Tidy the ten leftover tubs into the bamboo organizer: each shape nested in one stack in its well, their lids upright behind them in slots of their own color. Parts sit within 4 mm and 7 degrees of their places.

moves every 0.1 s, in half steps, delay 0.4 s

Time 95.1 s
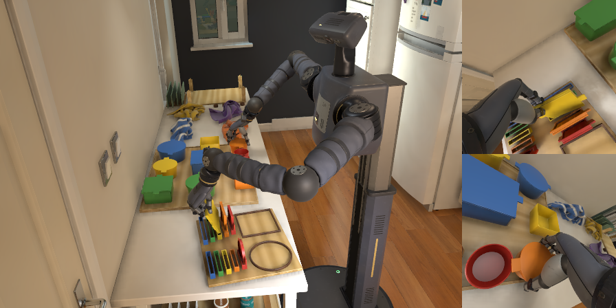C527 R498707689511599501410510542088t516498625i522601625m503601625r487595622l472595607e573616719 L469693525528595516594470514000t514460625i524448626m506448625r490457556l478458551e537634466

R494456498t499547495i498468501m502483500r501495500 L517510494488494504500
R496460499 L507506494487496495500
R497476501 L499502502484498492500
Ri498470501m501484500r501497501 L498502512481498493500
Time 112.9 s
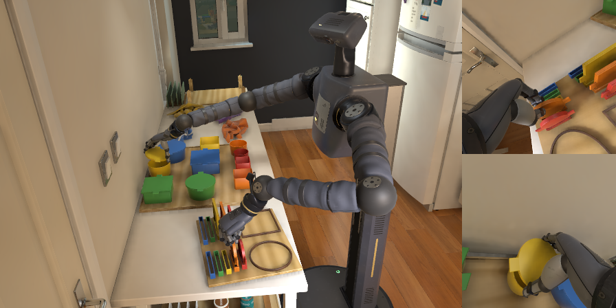C527 R405699646477597499412480542096t515489623i521611621m504609624r487606621l472604603e511648670 L490699490503600509598496517000t515460624i524449625m507449625r490457556l478458551e578632445

Lt506459475i494521489
hold
Rt498536501i498470506m501481502r501491502
hold
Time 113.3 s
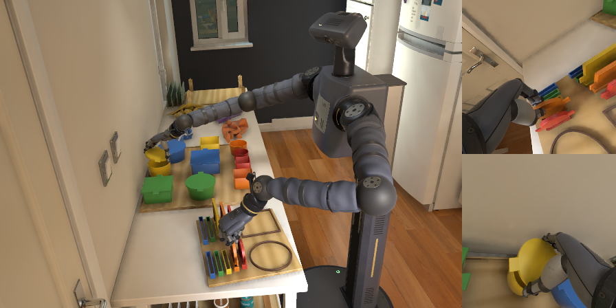C527 R404699646477597499412480542096t516489623i521611621m504608624r487606621l472604603e511648670 L490699490503600509598496517000t515460624i523449625m507449625r490457556l478458551e578632445

Li493520490
R511498489501498503500
R525494467502496505500 L503504499501498498500
R541490443503494510500e514508520 L503506499501496496500
R551486421503490514500e515510518 L500506500500498494500
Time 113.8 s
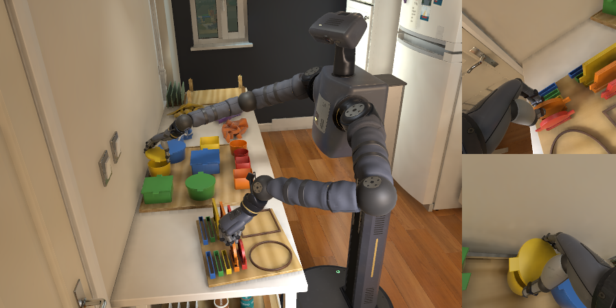C527 R405699646477597499412480542096t516489623i521611621m504608624r487606622l472604603e511648670 L490699490503600509598496518000t515461624i525449625m507449625r490457556l478458551e578632445

R559486411504488517500e513516511 L498506499
R561486410504490517500e510518502 L501504498501500498500
R561484410505490515500e505518491 L501504498t502477490i497510495m499510494
R560486407505488515500e502520484 Lt500499500i500501500m500501500
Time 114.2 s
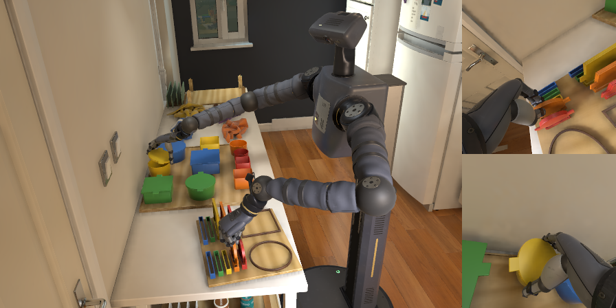C527 R411697637472596500412474539096t516489623i521611621m504608624r487606622l472604603e513649673 L490699490505599510598494519000t515461624i524449625m507449625r490457556l478458551e577633445

R559486409505488515500e498520478 L499500502t500501500i500498500m500499500
R559486411505490515500e497520473 L497500501t500502500i500497500m499498500
R559486409504488517500e495520468 Lt500502499i500496499m500496499
R559488411504488517500e493520461 L498500499t500506500i500492500m500491500r500501502l500501501
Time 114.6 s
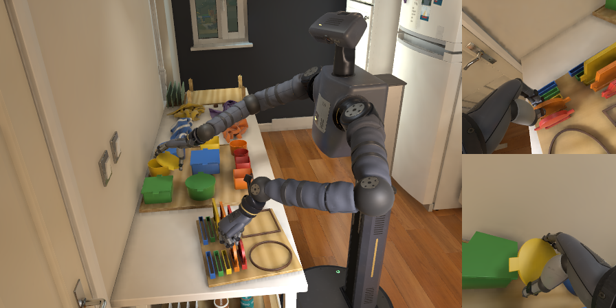C527 R424694617460592500413462530096t516489623i521611621m504608624r487606622l472604603e515653674 L490700490506599510598492519000t515461624i525449625m508448625r490457556l478458551e576633445

R561488412505490515500e493522457 Li499493500m499492500r500503503l501502504
R561486410505490515500e491520450 Lt500502500m499495500r500502506l500501503
R559486409504488517500e492518446 L500496500r500501504l501502505
R559486411504488517500t497537501m501480502r502491502e494516440 L500492500t500499500r500500503l500500503
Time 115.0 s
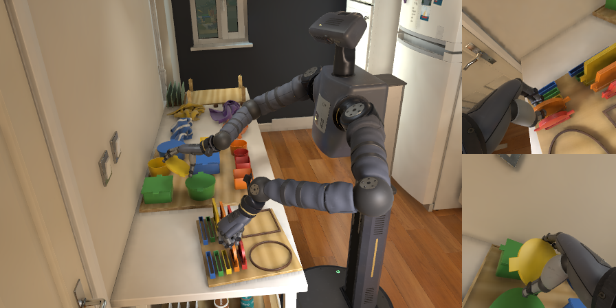C527 R436691597449586500416450521096t516489623i521611621m504608624r487606622l472604603e514657668 L489701490506599510598492519004t515464624i525445625m507445625r490457556l478458551e576633445

R558486413505490515500e495516438 L500486500r500500502l500500503
R557488415505490515500e497514435 L500478500r500500502l500500502
R549490426504490512500e498512444 L500464500r500500502
R537492447503492510500e501508458 L499448504501500498500r500500502
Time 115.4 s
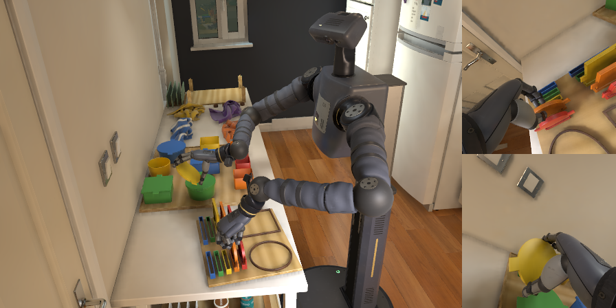C527 R449687578439579498422439512096t516489623i521611621m504608624r487606622l472604603e513662657 L489700490506599510598492519014t515468624i524439625m506439625r490460562l478460556e576633445

R522494470e501504475 L485444522505500493500t500508500i500492500m500492500r500500502l500500501
R509498488499498502500 L468450552511498483500r500500502
L454458577519498473500i500493500e403508532
L449464586520500469500l501501501e398506539
